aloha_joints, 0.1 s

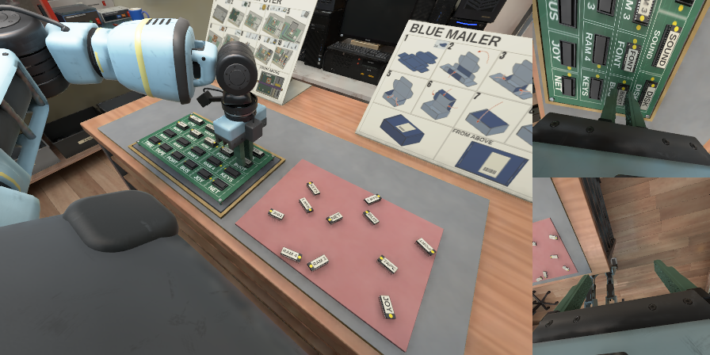R joints 152 57 -86 102 -65 115 -128, 436 -317 282, 0 0 -100, 0 -100 0, 110. L joints 144 64 -117 111 97 -81 134, 475 350 45, 1 1 -100, 100 1 1, 15. Torso joints 368. Base. Head 39 46. Camera 190 50 410, 53 44 -72, 63 -77 0
[2.507, 1.112, -2.042, 1.932, 1.696, -1.419, 2.346, 0.14, 2.645, 0.993, -1.503, 1.788, -1.130, 2.008, -2.236, 1.00, 0.368, 0.000, 0.000, 0.000, 0.686, 0.811]

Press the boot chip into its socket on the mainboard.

[2.508, 1.112, -2.039, 1.934, 1.696, -1.423, 2.348, 0.26, 2.646, 0.993, -1.502, 1.788, -1.129, 2.010, -2.236, 1.00, 0.368, 0.000, 0.000, 0.000, 0.684, 0.811]
